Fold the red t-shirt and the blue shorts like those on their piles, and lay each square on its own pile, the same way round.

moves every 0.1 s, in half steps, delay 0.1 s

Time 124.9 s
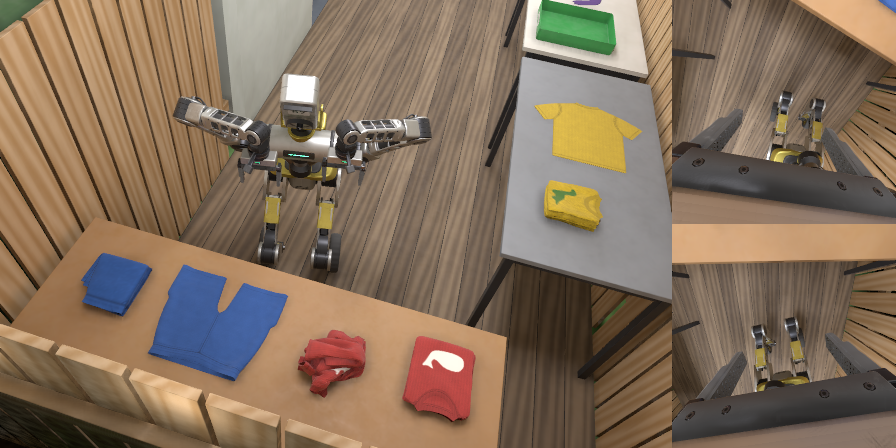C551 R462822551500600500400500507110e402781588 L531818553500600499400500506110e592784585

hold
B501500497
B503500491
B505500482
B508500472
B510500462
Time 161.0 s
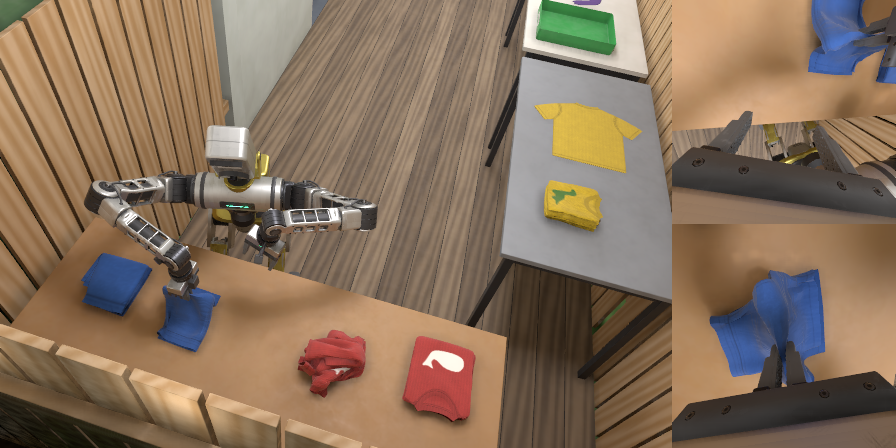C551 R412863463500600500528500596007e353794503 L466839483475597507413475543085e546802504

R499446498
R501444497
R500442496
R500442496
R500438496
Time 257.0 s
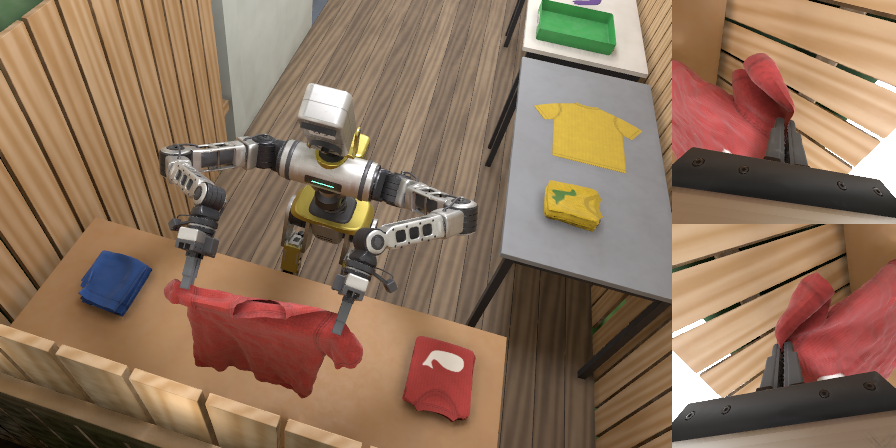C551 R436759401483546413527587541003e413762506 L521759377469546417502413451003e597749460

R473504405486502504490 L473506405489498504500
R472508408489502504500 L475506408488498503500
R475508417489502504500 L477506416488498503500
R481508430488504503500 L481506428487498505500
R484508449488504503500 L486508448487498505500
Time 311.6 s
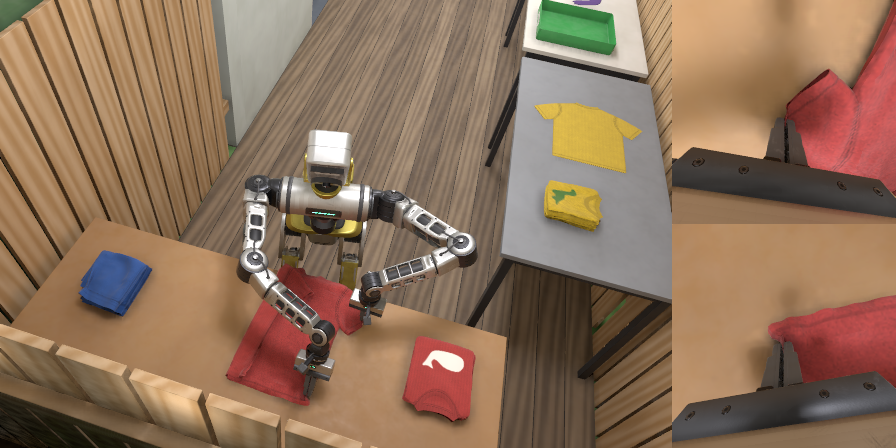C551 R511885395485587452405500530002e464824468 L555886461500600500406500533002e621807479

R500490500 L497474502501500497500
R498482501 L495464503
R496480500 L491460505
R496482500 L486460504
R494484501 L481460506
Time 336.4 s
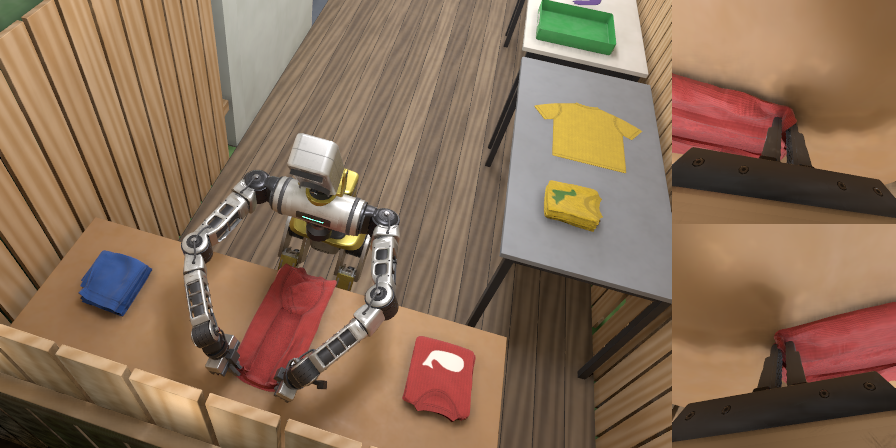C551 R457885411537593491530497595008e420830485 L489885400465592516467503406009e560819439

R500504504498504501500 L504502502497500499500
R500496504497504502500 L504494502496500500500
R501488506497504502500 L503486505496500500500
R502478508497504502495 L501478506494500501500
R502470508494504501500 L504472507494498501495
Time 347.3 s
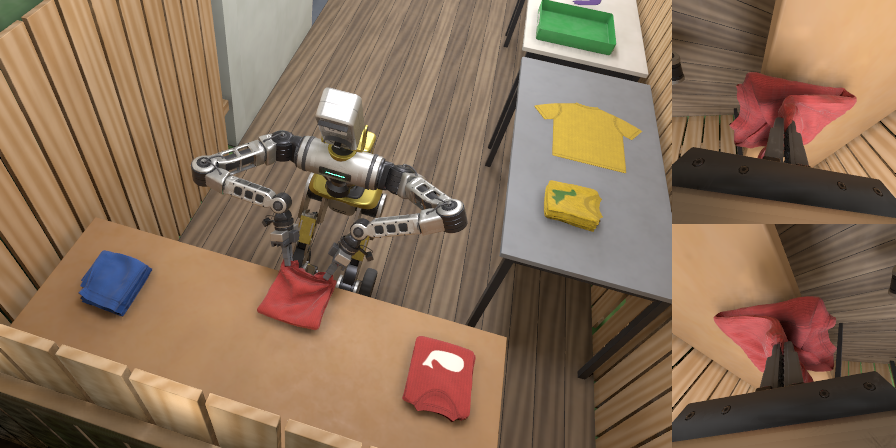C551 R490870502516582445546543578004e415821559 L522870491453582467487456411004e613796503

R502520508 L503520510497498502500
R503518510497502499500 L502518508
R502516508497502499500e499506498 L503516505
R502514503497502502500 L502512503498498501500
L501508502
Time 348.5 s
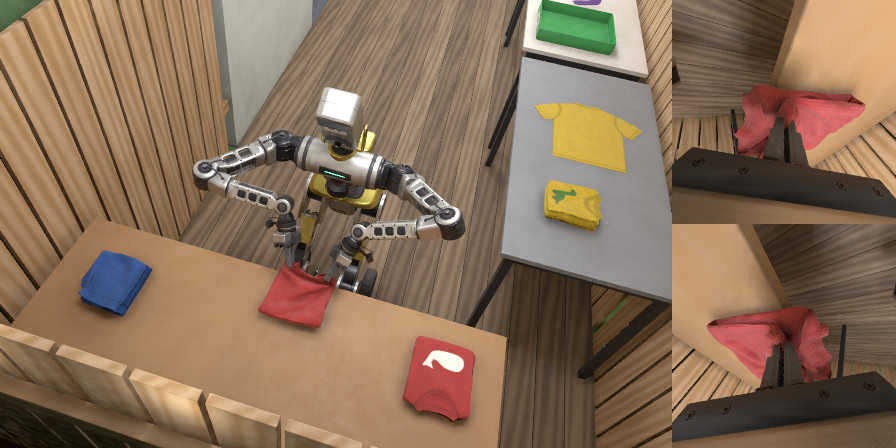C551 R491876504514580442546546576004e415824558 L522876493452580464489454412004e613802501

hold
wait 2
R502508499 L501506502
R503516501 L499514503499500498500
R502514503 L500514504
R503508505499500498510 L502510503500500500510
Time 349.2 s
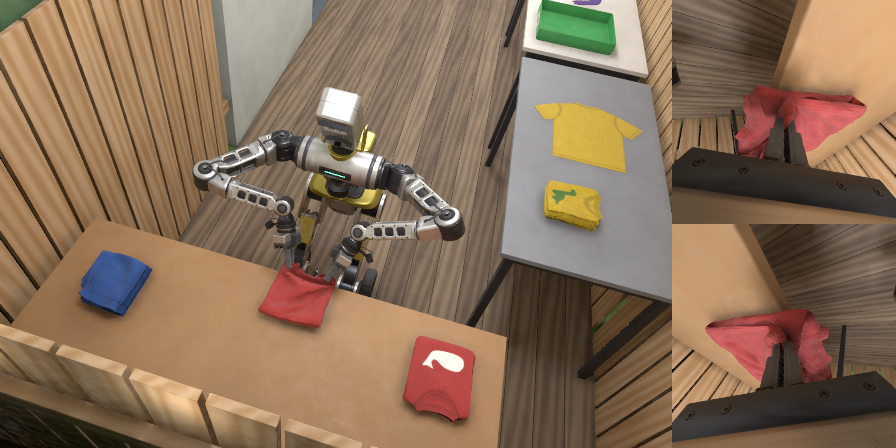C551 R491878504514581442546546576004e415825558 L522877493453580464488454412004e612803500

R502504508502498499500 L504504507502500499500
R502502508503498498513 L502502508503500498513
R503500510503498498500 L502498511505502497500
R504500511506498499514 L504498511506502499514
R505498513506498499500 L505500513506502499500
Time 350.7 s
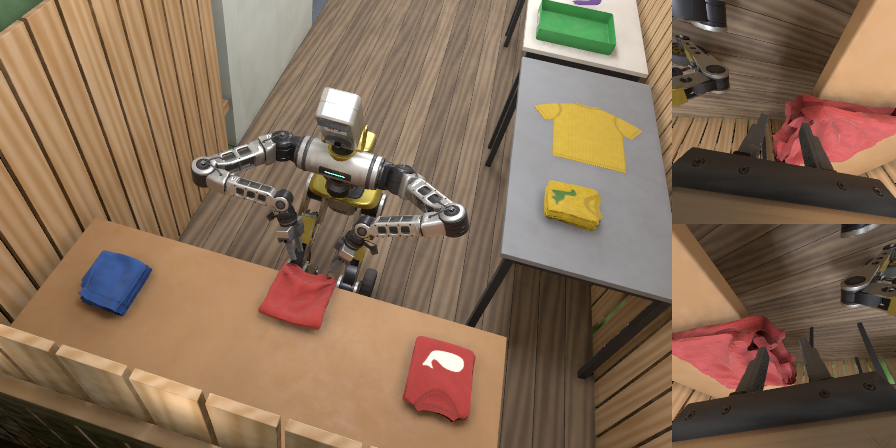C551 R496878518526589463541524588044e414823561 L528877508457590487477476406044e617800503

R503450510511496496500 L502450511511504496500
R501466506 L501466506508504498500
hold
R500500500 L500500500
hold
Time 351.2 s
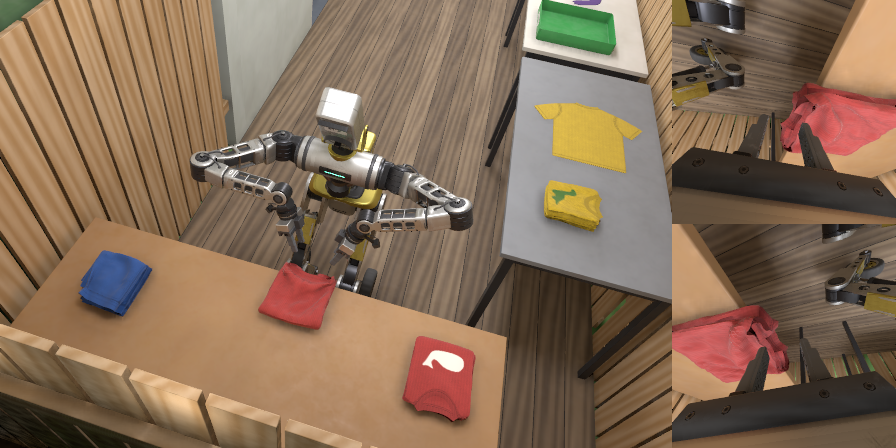C551 R497869521529591471539516591044e413818562 L528869510459591496473484405044e619797506

hold
hold
hold
L501502497
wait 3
R491472480502498499503 L494470481502500499503
R482444457503496498504 L487444461503498498504
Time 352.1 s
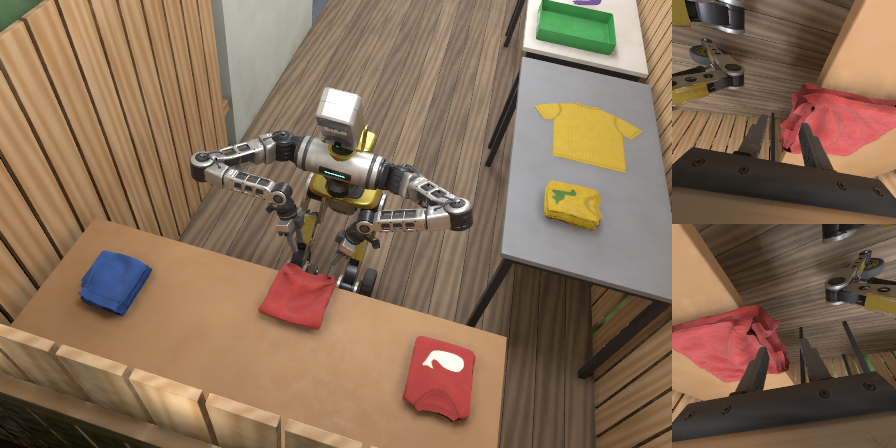C551 R497869521529591471539517591044e413818562 L528869509459591496473484405044e619797506

R478444446506496499500 L484442452504498500500
R477460444506496499500 L483460450504500500500
R476478438503496498500 L481478442505500497500e480496489
R476494433503494498503 L478494437505500497503e469500483
R475502429506494499500 L477500432504500500500e468506481
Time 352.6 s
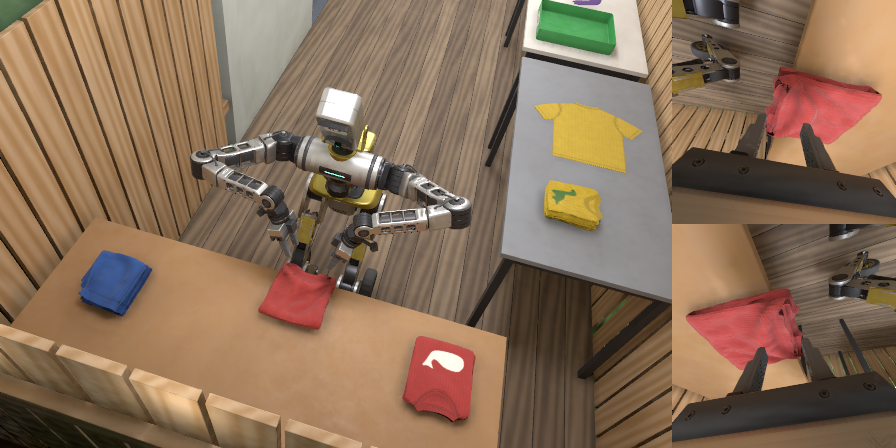C551 R491858507531592476536512593048e415815560 L524857497461592499474488404048e616795505

R475502424506496499500 L477500428504500500500
R474502423503496498500 L475500424503500498500
R474500423503496498503 L475502424503500498503
R475500424504496500500 L476502426504500500500
R476502426504496500500 L478502430504500500500
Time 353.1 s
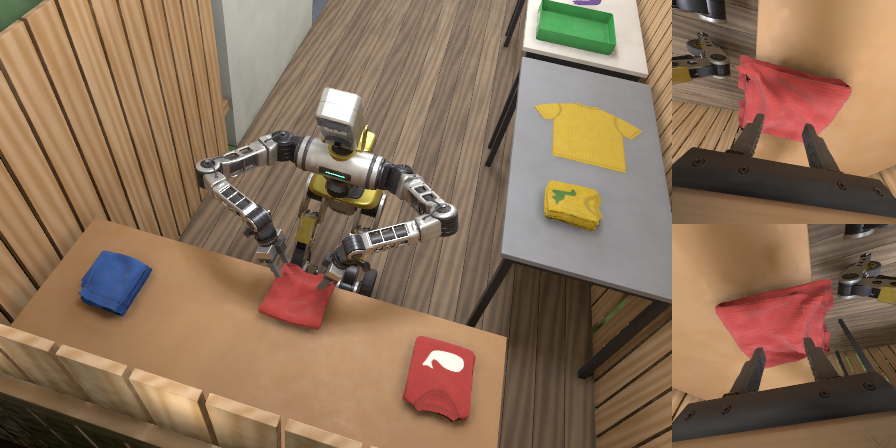C551 R484858485534592483531506595054e423817549 L517858475463593504473493404054e603799498

R478508430503498498500 L477506432503500498500
R477516432503498498500 L479514436503498498500
R478528434503498501500 L481528439504498500500
R479540436503498501500 L482540441504500500500
R480550438503498498500 L482548441
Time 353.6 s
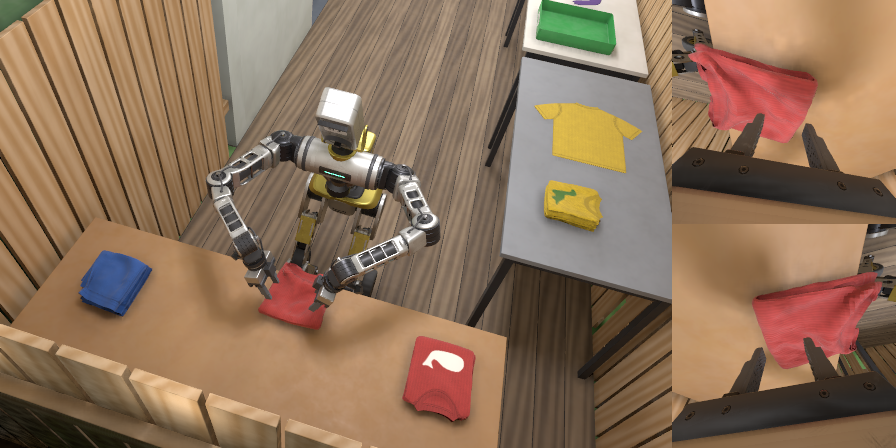C551 R478862466536593488528502596054e435820539 L512862458464593508474498404054e589807493

R481550444503498498500 L483548447502500499500
R490532467 L491532468
R496510489
L499498498
hold
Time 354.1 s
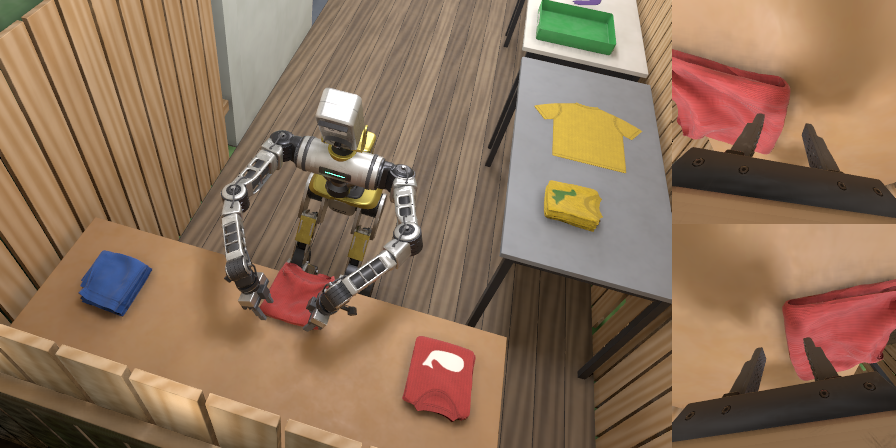C551 R475870457537593491526499596054e444824533 L509870449464593510473500404054e582812492

hold
R500514500 L502516499
R499530503 L502530499e499510498
R500538504 L500540500e500512500
R500536504498500501500 L498538501501500502500e499516498
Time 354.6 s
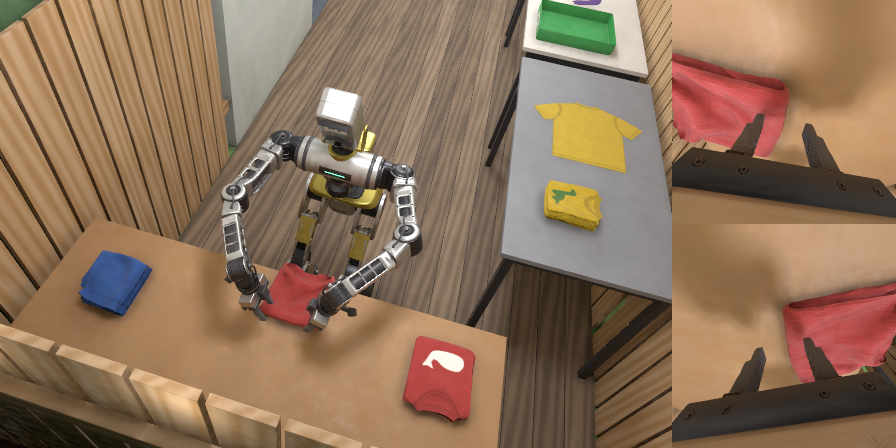C551 R475874457537593491527499596054e443825534 L509873449464593510474500404054e582814492

R500536504 L500538500
R499534503 L501534497
R499522503 L500522500
hold
hold
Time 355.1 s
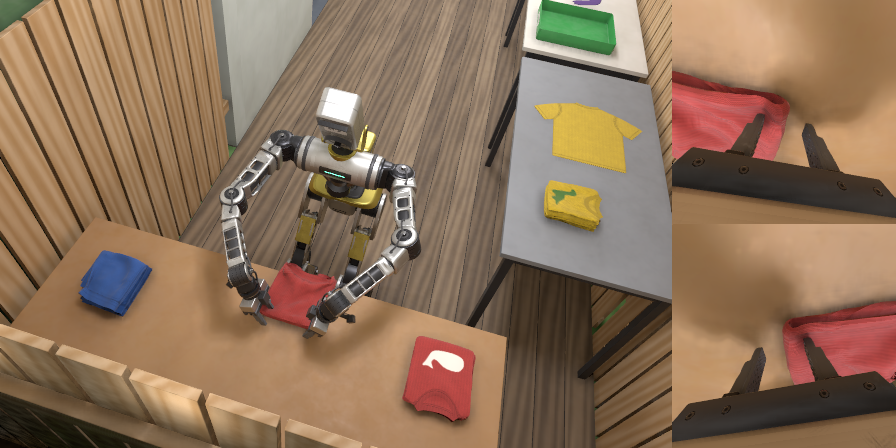C551 R475882458536593490527500596054e442829535 L509882449464593510473500404054e581818491

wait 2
R502502499 L500502500
R502504499 L500504500
R503506501 L498506501
R503508501 L496506500
R502508499 L496506500
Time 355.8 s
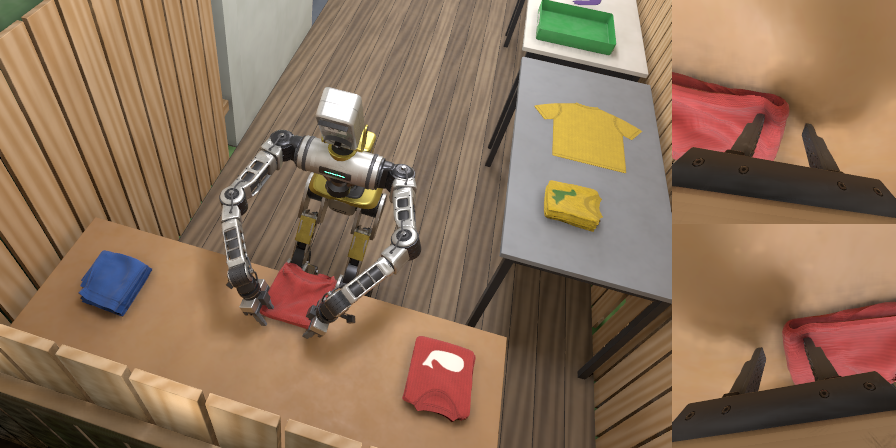C551 R475883458536593490527500596054e442830535 L509883449464593510474500404054e581818491

R502508499 L498506501
R503508498
R503508498
R503508501 L498506501
R503508505 L499506503
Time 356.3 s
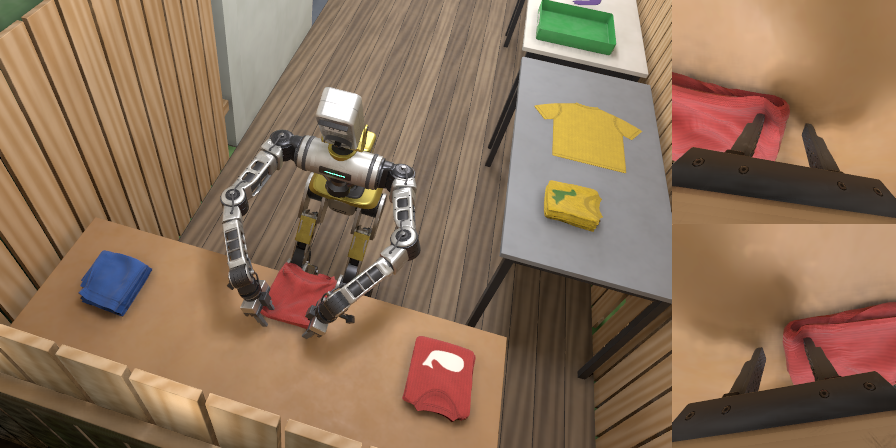C551 R476884458536593490527500596054e442830534 L509883449464593510473500404054e581818491

R502510508501500502493 L501506506500500500493
R502510508 L501504506
R501508506500500500492 L501504506500500500491
R502508508 L501506506
R501508506498500501492 L504504507500500500493
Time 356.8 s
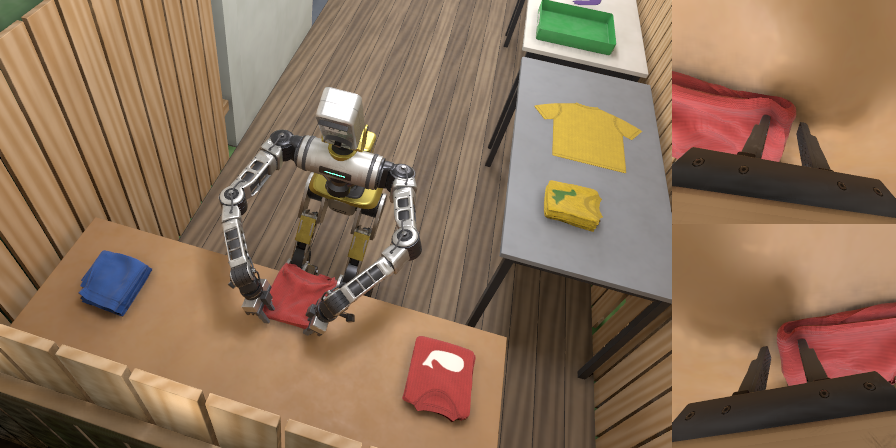C551 R477884459536593490526500596039e441830535 L509883450464593510473500404038e582818491

R502508508 L504504507
R501508506500500500493 L501506506500500500493
R502510508 L502504508
R500510507501500502490 L501506506500500500490
R501508509501500502490 L501508506499500498490
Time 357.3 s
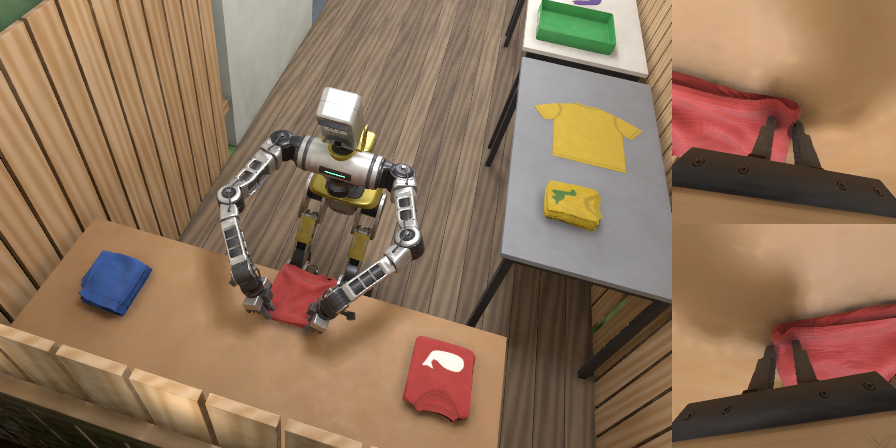C551 R477884461536593489527501596023e439830536 L509883452463592510473500404024e584817491

R500510507501500502494 L501508506499500498492
R501510509 L502508508502500499492
R502510508 L504508507
L503508505
R499510503502500499500
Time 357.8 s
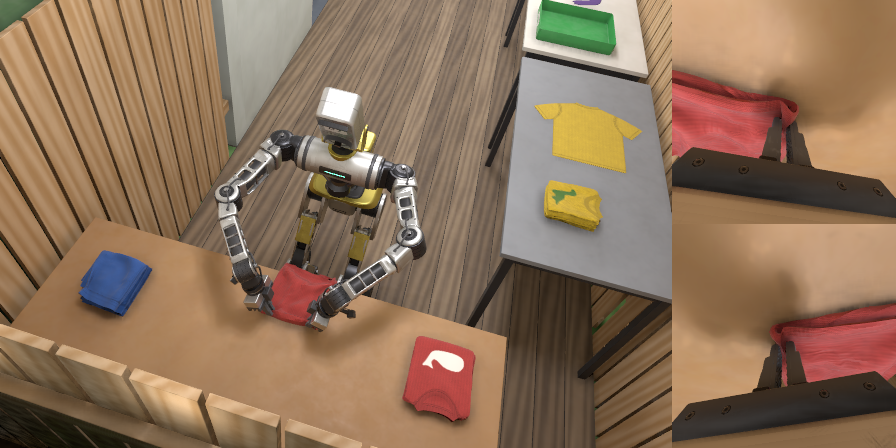C551 R478884463536593489527501596008e437830537 L509883454463592510473500404008e585817491

L501510502
hold
R501512502
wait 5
R499510503
hold
hold
R501512502 L501508502
hold
hold
hold
R499510503
L501510502
hold
R501512502
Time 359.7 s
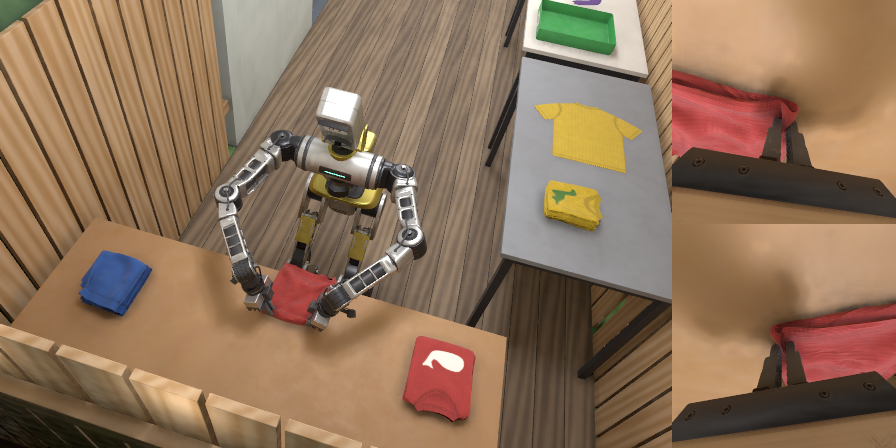C551 R478884463536593489527501596008e437830538 L509883454463592510474500404008e585817491

hold
hold
hold
R499510503
hold
hold
R501512502 L503508501
hold
L500510500
R499510503
L501508502
R499512503
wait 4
L500510500
hold
hold
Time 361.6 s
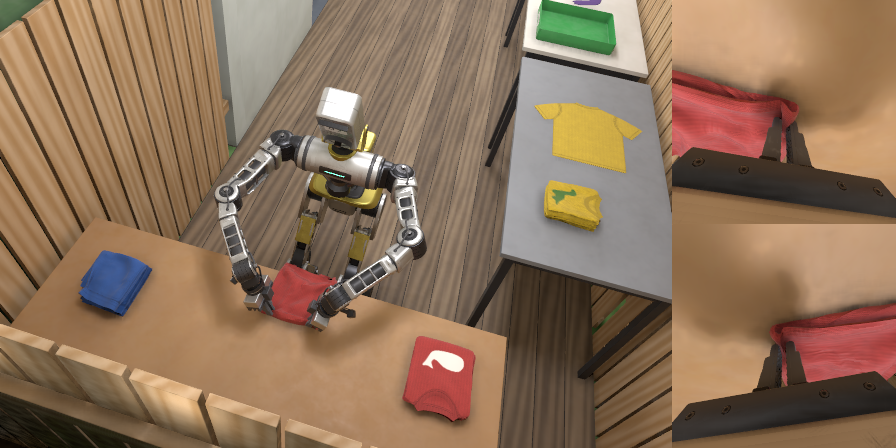C551 R478884463536593489527501596008e437830538 L509883454463592510473500404008e585817491

hold
hold
L501508502
hold
hold
R499510503
hold
hold
R501512502
hold
R499510503
hold
hold
R501512502 L503508501
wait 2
R499498503 L503496501
R498486504 L503484501499500498500
R499478503 L503474501
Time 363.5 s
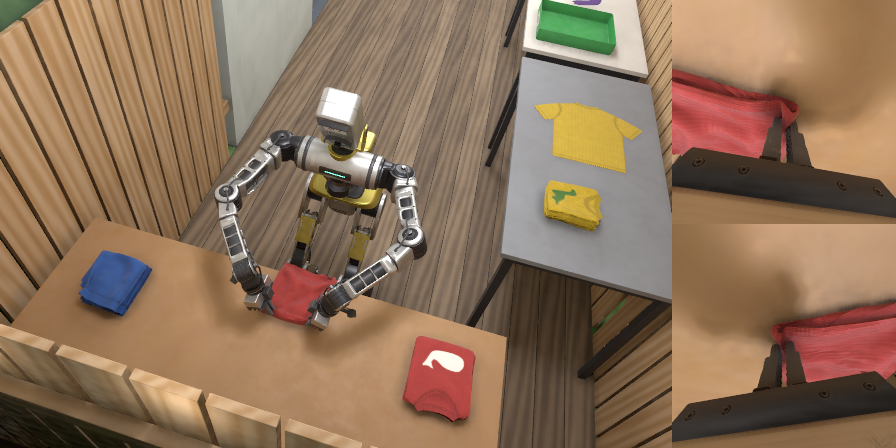C551 R478882463536593490527500596007e436830538 L510882454464593510473500404008e586816491

R499470503501500502495 L503470501
R499468503 L500468500
R499468503 L501470502
R499470503 L502470503
R502468503 L502470503
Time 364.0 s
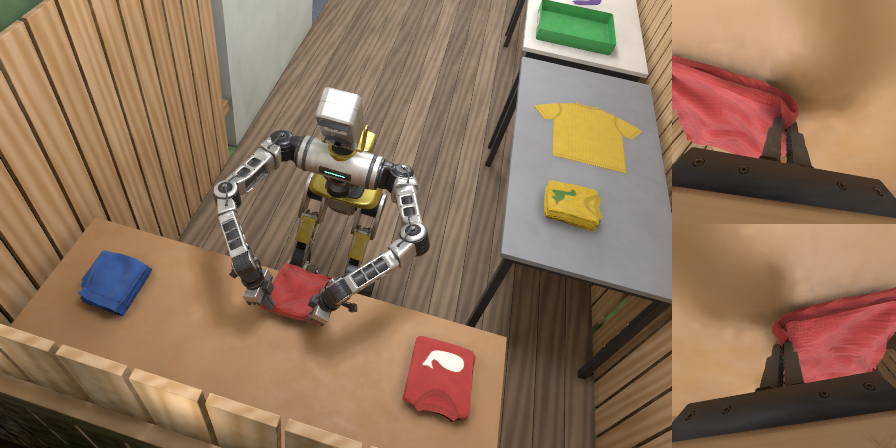C551 R477875464535593490527500596004e436826538 L510875455464593510473500404008e587813492

R502470503502500499500 L500470504
R502470503 L500468504
R501468506 L501468506
R502468508 L502468508
R502468508 L502468508
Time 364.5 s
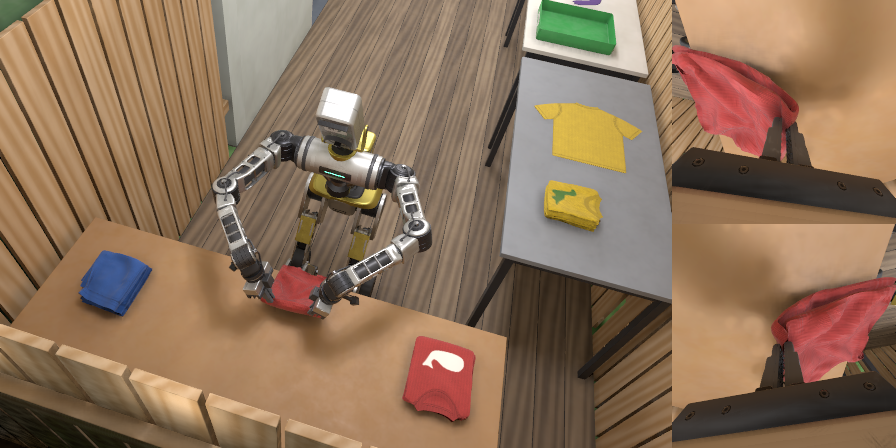C551 R478866465536593491527499596004e435822538 L511866456464593510474500404008e588808493

R502470508 L502470508
R501482506 L503482505
L501494502
R500500500
hold
hold
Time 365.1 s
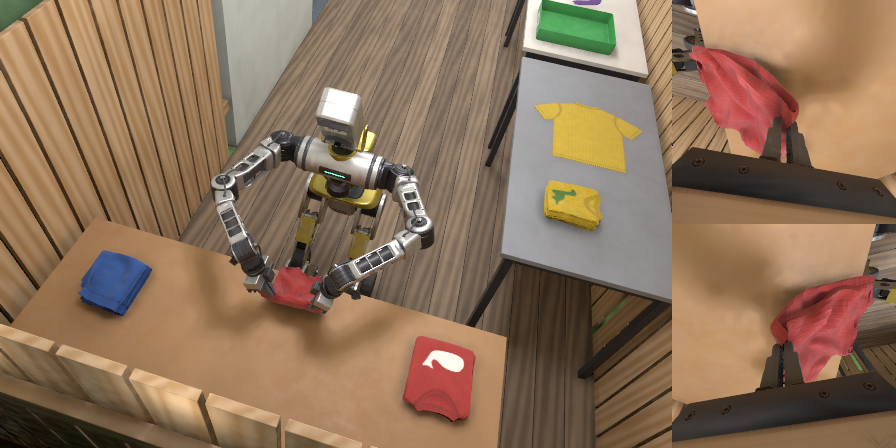C551 R478861467536593491527499596004e434820539 L511861457464593510473500404008e590806493

hold
R502484503 L502484503
R502466508 L502466508
R502456511 L503458510
R502460511497500499500 L502460511
R503460510 L502462511502500499500
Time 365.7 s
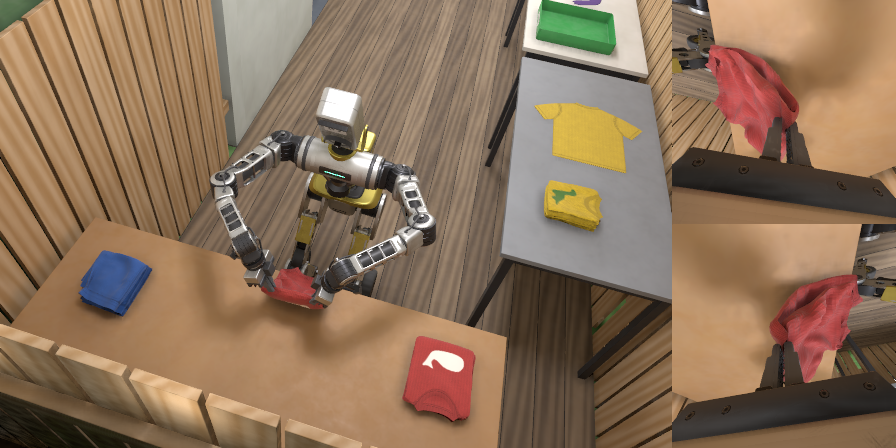C551 R479854468536593491527500596004e434817539 L511854459464593510473500404008e591803494

R504460511 L503460512e501474509
R504458511 L504460511
R503458512 L503458512
R504460514498502501500 L504460514498500501500
R505462516 L505460516496498500500
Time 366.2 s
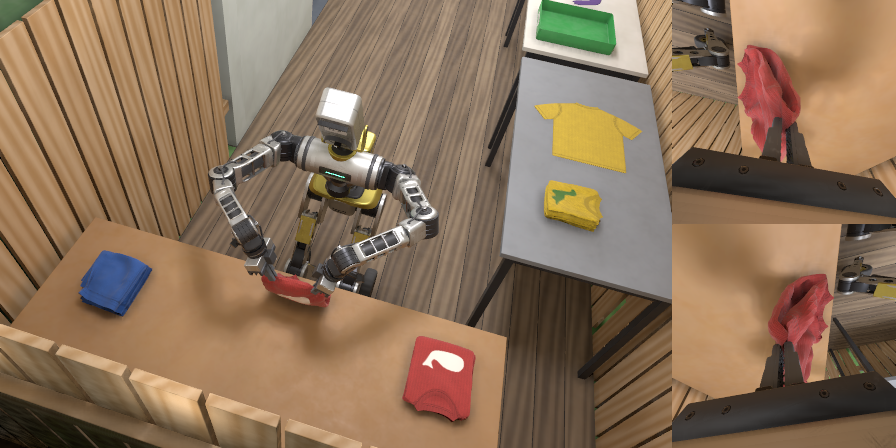C551 R480842472536593489527501596004e433811541 L512843463464593510473500404008e592796497

R504460519496502500500 L506460518496498500500
R504458519496502500500 L506460518497498502500
R506460518496502500500 L506460518497498502500
R506460518 L506460518496498500500
R505460516497502502500 L505460516
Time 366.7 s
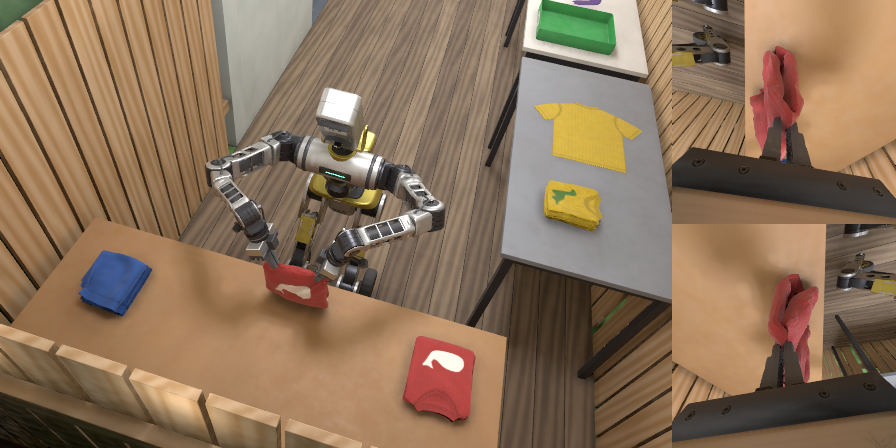C551 R481832477535593485529504596004e430806545 L514832467463593505475496403008e596791500

R504460514495502503500 L504458514496498500500
R503460512492502502500 L503458512492496502500
R503458512488504503500 L502458511489494504500
R503458510486506504500 L502458508486494504500
R504456507486506504500 L502458508486494504500e514474520
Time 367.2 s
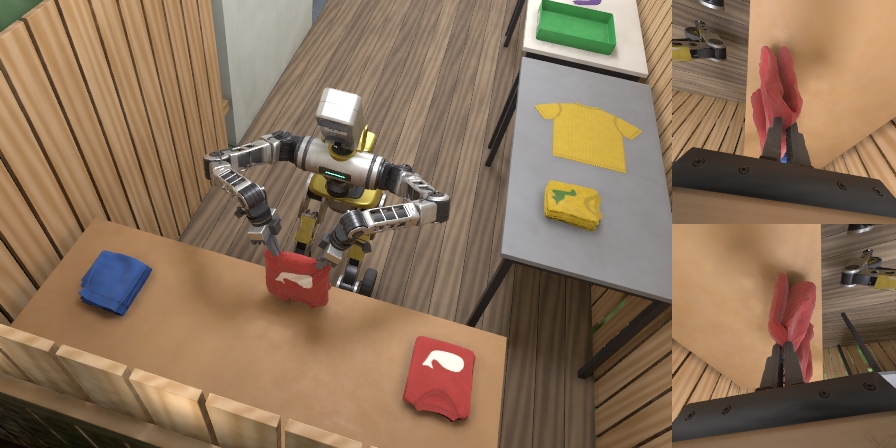C551 R482822480532592477531513594004e429802547 L514822470461592498479489403008e598787503

R501458506486506504500 L501458506486494504500e512474521
R500460504486506504500 L502460503487496505500e510478517
R501474502 L502476503492498502500
hold
L499500498
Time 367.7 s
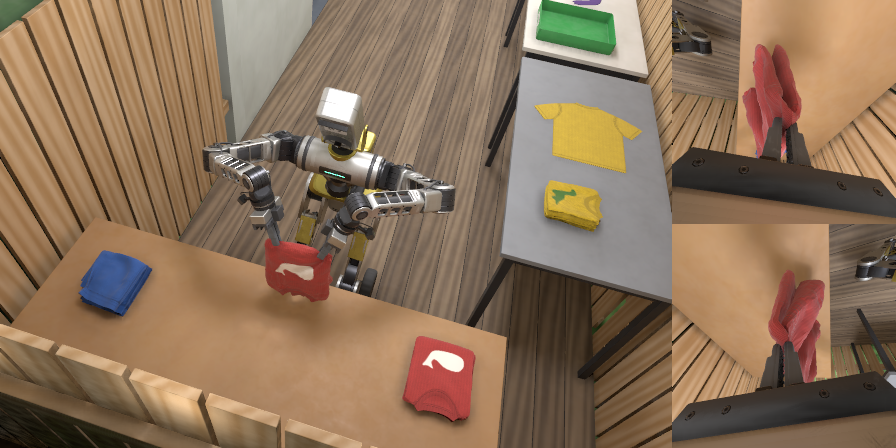C551 R483812481529590467534523591004e429797550 L515813472459590487482478404008e601781507

hold
hold
hold
hold
hold
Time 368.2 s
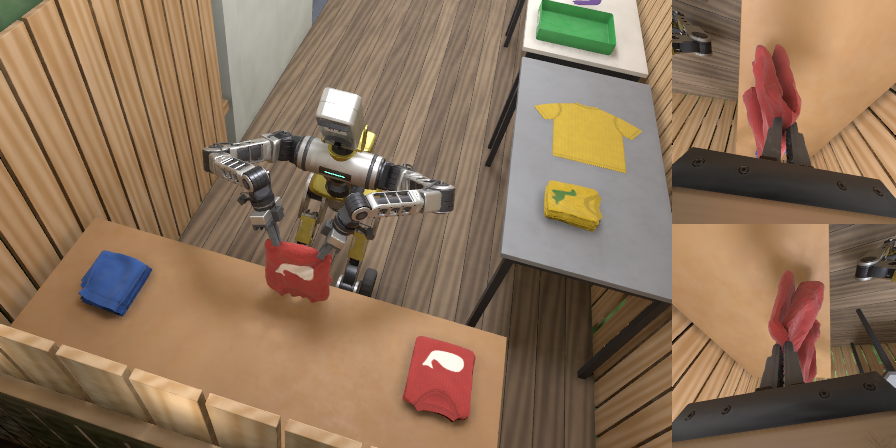C551 R482813481529590467534522591004e429797550 L515813472459590487482478404008e601781507

hold
hold
hold
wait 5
R498490501e499484505 L500490500e500492500
R498476501e499468505 L500474500e500476500
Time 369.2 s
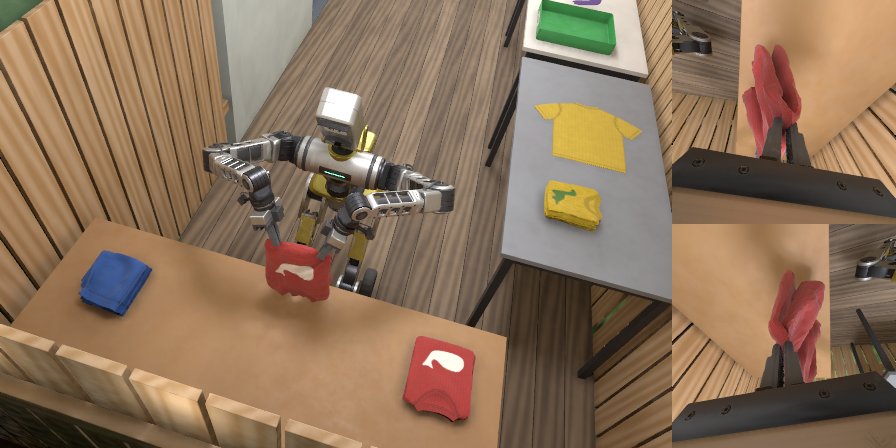C551 R482812481529590467534522591004e429796551 L515812472459590487482478404008e601780507

R501458502e499458503 L501460502e501462502
R500454500e502458499 L501454502e501456502
R500456500e502458499 L500456500e500458500
R500466500e498462501 L499464498e502460499
R500480500e497476502 L500482500e502474499
